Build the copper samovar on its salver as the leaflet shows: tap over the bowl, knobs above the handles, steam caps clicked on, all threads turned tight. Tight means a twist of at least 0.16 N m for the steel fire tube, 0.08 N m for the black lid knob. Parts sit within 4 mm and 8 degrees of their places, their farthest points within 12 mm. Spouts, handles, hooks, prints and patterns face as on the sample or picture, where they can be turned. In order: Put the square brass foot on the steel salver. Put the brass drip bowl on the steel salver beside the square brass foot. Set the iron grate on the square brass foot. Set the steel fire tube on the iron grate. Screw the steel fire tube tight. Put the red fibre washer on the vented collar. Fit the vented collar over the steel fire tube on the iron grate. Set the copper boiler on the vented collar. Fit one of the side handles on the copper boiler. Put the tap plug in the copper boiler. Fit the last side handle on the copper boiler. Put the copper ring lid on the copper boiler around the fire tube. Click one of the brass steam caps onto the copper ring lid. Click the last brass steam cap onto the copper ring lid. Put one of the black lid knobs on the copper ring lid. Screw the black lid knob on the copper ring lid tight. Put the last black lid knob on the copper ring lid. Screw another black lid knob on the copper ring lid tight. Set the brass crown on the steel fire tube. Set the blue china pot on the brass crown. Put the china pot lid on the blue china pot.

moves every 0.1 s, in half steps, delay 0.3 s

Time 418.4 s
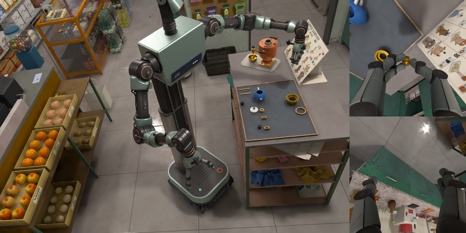C545 R483781427521596479572500570126t500425646i512574647m488574647e412760484 L645792632501600500574499568008t500513645i512487646m488488646e571722652

B489499571
B490499561
B492499553
B494500540
B497500525
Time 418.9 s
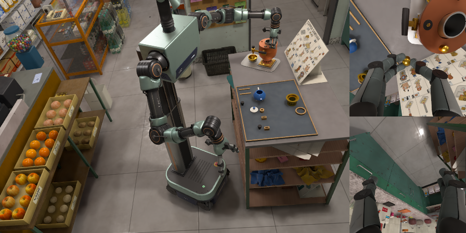C545 R517781443525596485551500586126t500425646i512574647m488574647e435761480 L620792684501600500553499585008t500513645i512487646m488488646e544722684

hold
hold
hold
hold
hold
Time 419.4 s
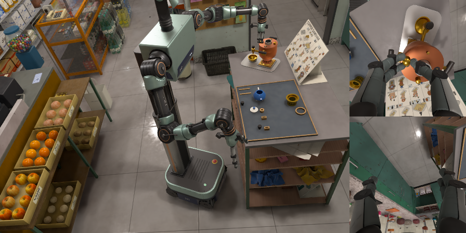C545 R529781452527596488542500591126t500425646i512574647m488574647e446761480 L607792702501600500544499590008t500513645i512487646m488488646e528722696

hold
hold
hold
hold
L498500515500498500500
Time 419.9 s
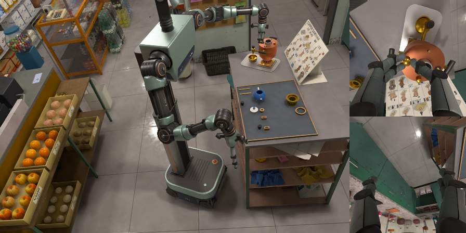C545 R529781452527596488542500591126t500425646i512574647m488574647e445761480 L607792702501600500544499590008t500513645i512487646m488488646e528722696

L501502533500494500500
L506506553500492500500
L512510561500490500500
L512512549500492500500
L508510529
